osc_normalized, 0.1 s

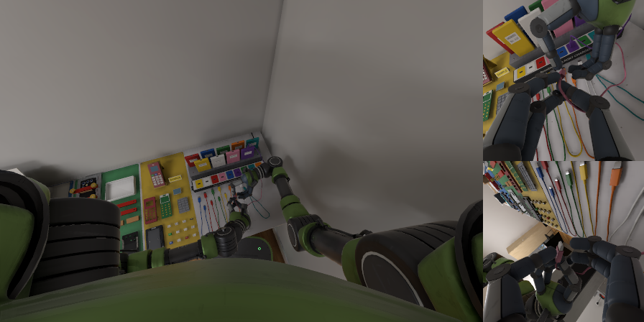R 348 44 123, -58 59 -56, 0 -69 -72, 18, tips 0 -18 129, 12 17 130, -12 17 130. L 315 40 137, 80 21 -56, -2 -93 -37, 0, tips 0 -2 141, 12 -13 147, -12 12 140. Base. Head 3 62. Camera 97 4 953, 47 2 -88, 5 -100 0

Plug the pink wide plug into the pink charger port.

[0.001, 0.008, 0.004, 0.029, -0.025, 0.014, 0.71, 0.000, 0.000, 0.000, 0.000, 0.000, 0.000, 0.000, 0.000, 0.000, 0.000, 0.000, 0.000, 0.000, 0.000, 0.000, 1.00, 0.000, 0.000, 0.000, 0.000, 0.000, 0.000, 0.000, 0.000, 0.000, 0.000, 0.000, 0.000, 0.000, 0.000]
